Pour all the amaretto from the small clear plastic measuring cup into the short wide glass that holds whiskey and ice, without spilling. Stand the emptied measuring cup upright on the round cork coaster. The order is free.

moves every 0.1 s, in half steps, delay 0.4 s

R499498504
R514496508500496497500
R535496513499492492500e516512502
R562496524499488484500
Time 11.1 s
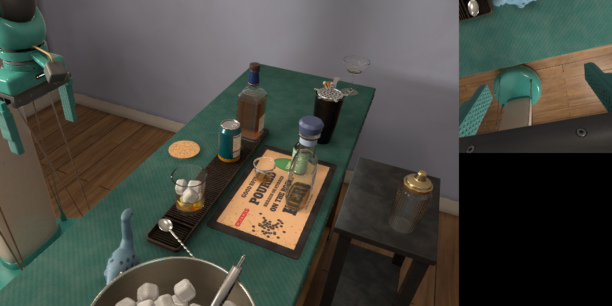C535 R423597395500600500457500410110e373539416

R585494533500484480500
R597494544499480477500
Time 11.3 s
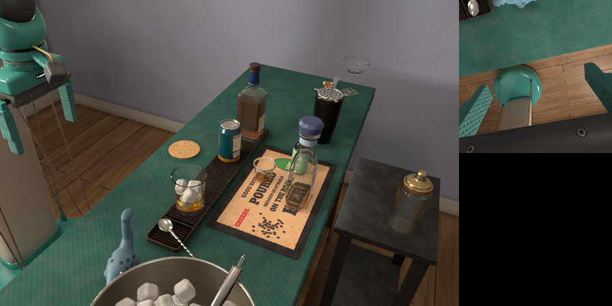C535 R423597395500600500457500410110e373539416

R601494552499478474500
R597494557500478473500
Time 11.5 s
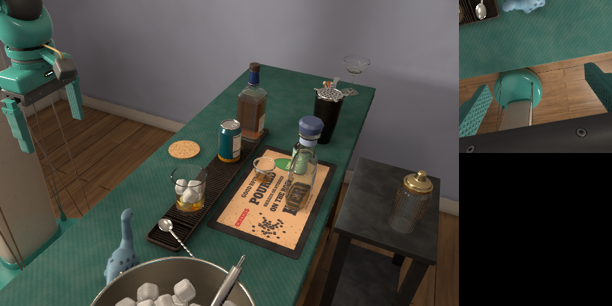C535 R429597397504600500461502408110e375540416

R595492560500480473500
R592494563500480473500
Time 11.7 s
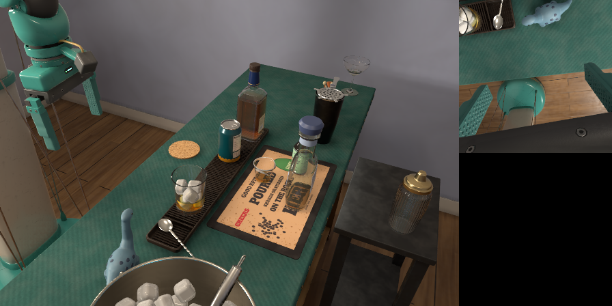C535 R436596399509600501465504406110e379541418

R589494568499480474500
R587494571499482474500
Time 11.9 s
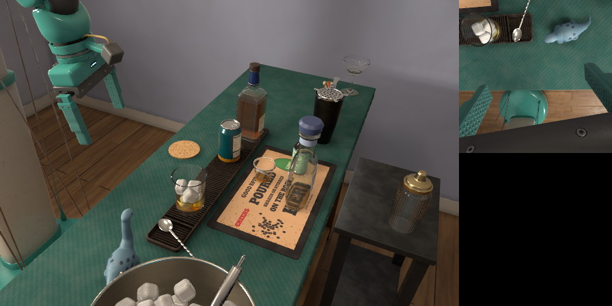C535 R449596406520598502475507403110e384542420

R584496575499482474479
R583498576500482473500
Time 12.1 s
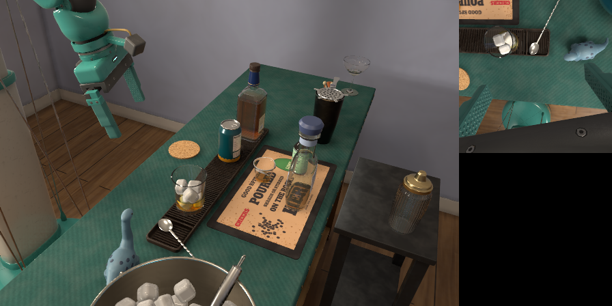C535 R459595412528596505483510402110e388544423

R581500579499484474500
R581498579499484474500
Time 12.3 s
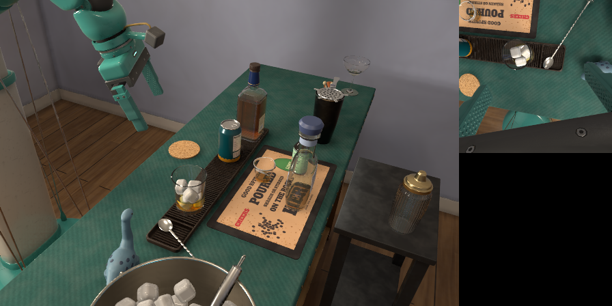C535 R469595419536593507491511401110e391546426

R578498580498484476500
R580498577498486476500
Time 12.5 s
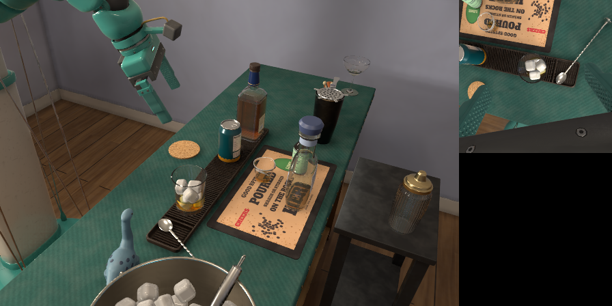C535 R478595427543590510499511401110e395548429

R581498575498486476500
R583500573499488477500
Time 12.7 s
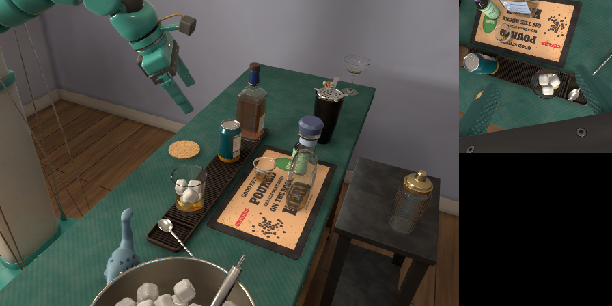C535 R486596435550586513506511401089e399551433

R585500570498488479500
R585500570497488478500
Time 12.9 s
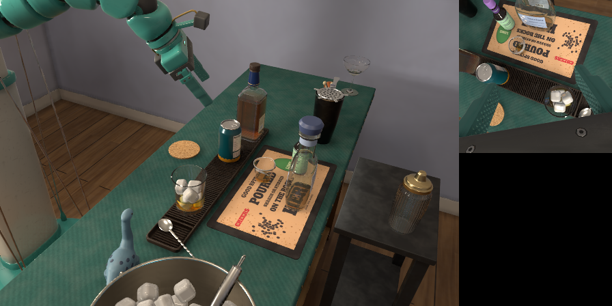C535 R495595443556581515513510401089e403553437

R584498572497490478500
R576500566497492480500
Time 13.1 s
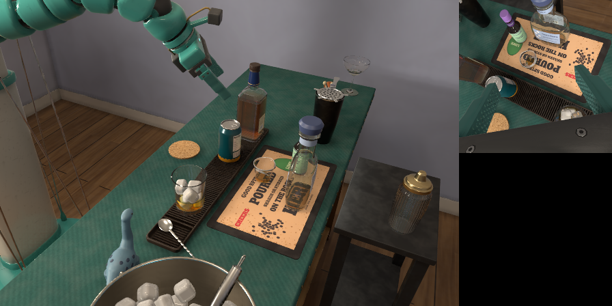C535 R501595449560578518517509402089e408554442

R566502559496494485500e550518550
R553500546497496488500e541512543
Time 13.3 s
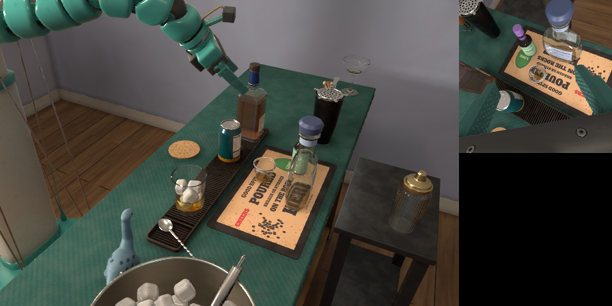C535 R513596458566572521524507403089e413556446

R538498536497496490500e529506529
R522496521498498493500
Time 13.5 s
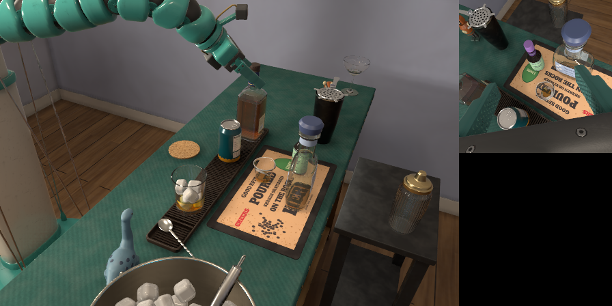C535 R522596465570567523528504404089e419557451

hold
hold
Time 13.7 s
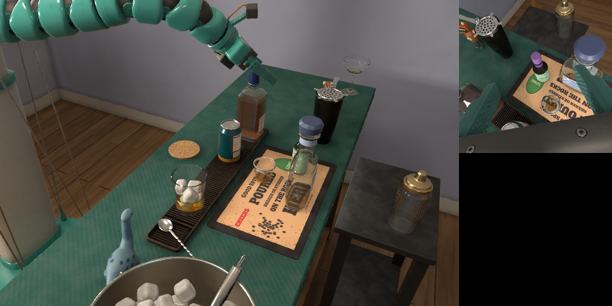C535 R528596470573564525530502405089e424559456

hold
hold
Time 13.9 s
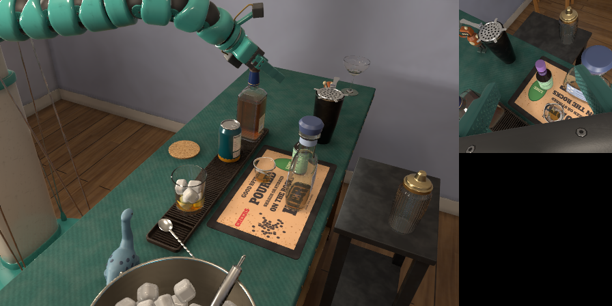C535 R532596473574562525532501405089e428560460

hold
R498498503
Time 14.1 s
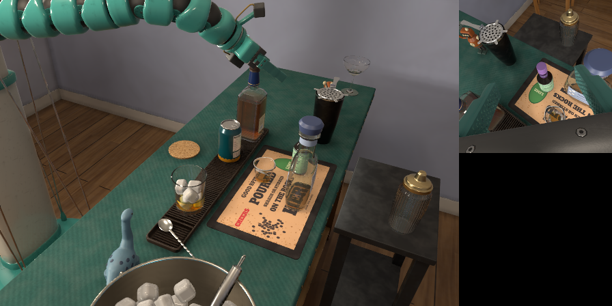C535 R532596474574562525532500405089e428559461

R496496505
hold
hold
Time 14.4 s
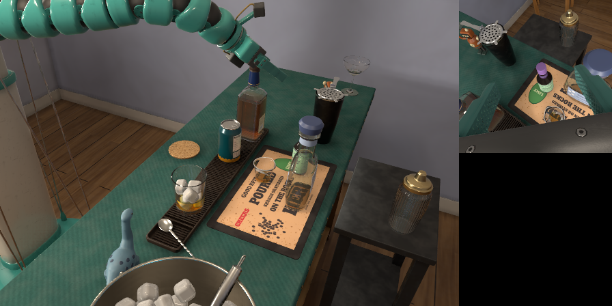C535 R532596474575562525532500405089e428559461

hold
hold
R498502503
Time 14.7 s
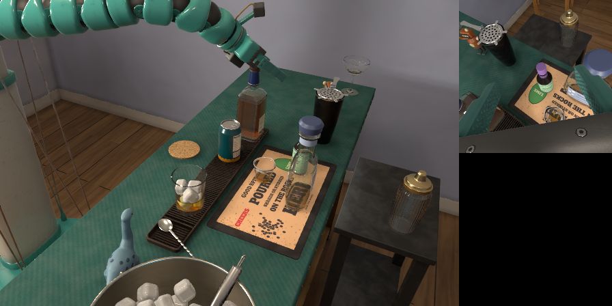C535 R532596474575562525532500405089e428559461

R498508503
R498518503e502522501
R498526503e502532501
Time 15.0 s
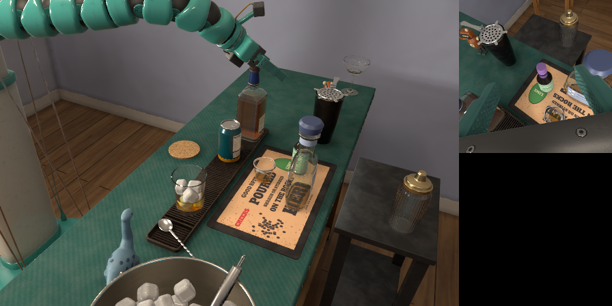C535 R532596474575562525532500405089e428559461

R498536503e502542501
R498542503e502546501
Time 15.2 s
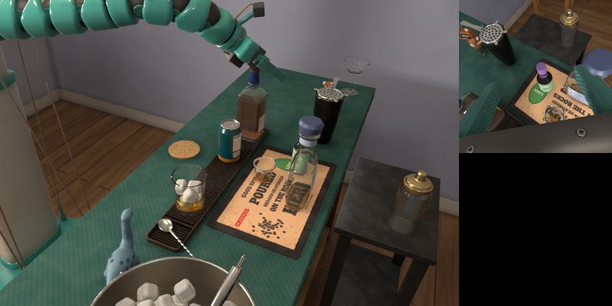C535 R532596474575562525532500405089e428559461

R496552505e502554501
R498558503e502558501
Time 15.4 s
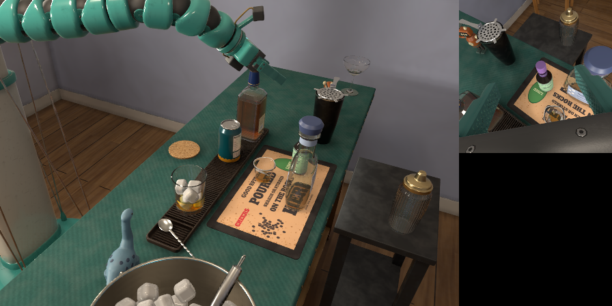C535 R532599474575562525532500405089e428561461

R499552504e502552501
R499546504e502548501
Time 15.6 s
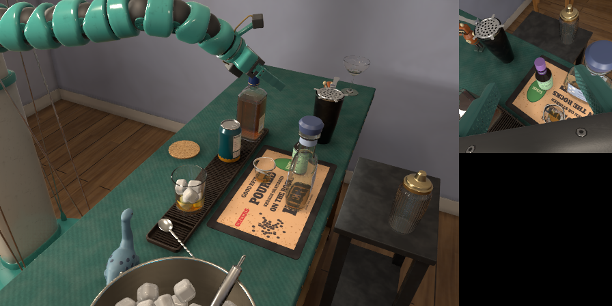C535 R532604474575562525532500405089e428566461

R498542503e502546501
R498544503e502546501
